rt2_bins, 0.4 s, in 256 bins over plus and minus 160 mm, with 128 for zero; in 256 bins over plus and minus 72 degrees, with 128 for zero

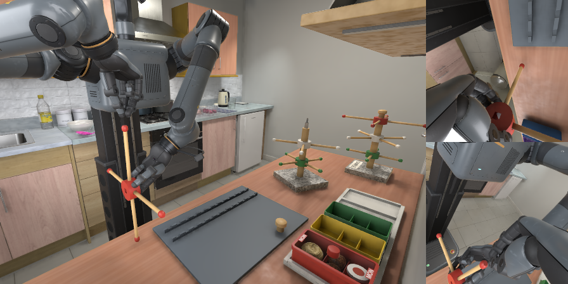R 376 -209 393, 0 0 -100, -41 91 0, 0, tips 18 43 123, 24 55 125, 6 50 124, -13 41 61. L 371 -202 182, 16 -95 -27, 70 -8 71, 46, tips 17 -15 124, 26 -77 125, 6 -77 125, -14 -43 56. Base. Camera 872 -457 474, -62 72 -30, 76 65 0

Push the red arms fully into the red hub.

0 125 127 121 128 128 128 255 128 128 128 128 128 128 128 128 128 128 128 128 128 127 124 128 128 128 173 128 128 128 128 128 128 128 128 128 128 128 128 128 128 128
